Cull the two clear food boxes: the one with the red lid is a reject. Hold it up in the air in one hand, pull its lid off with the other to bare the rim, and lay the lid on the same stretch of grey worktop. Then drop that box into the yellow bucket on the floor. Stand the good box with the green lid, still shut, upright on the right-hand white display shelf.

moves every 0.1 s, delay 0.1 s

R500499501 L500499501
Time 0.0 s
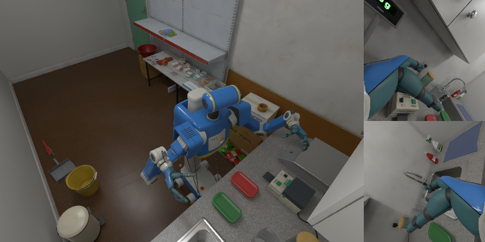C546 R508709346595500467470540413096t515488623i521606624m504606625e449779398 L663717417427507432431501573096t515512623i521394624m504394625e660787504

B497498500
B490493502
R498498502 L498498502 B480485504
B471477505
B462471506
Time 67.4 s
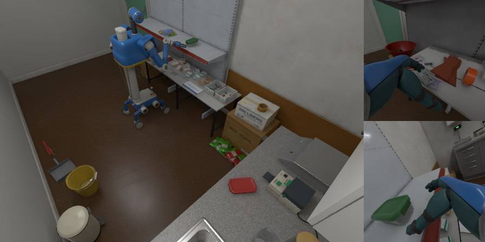C546 R503760839575533558562499421096t515484621i521610622m504611623e442806775 L375849914567574506510500400096t515512623i521396625m504393625e270781875

hold
hold
hold
hold
hold
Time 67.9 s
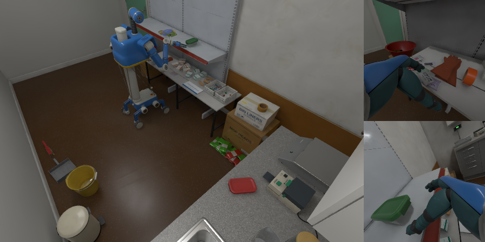C546 R503760839575533558562499421096t515484621i521610622m504611623e442806775 L375849914567574506510500400096t515512623i521396625m504393625e270781875

done
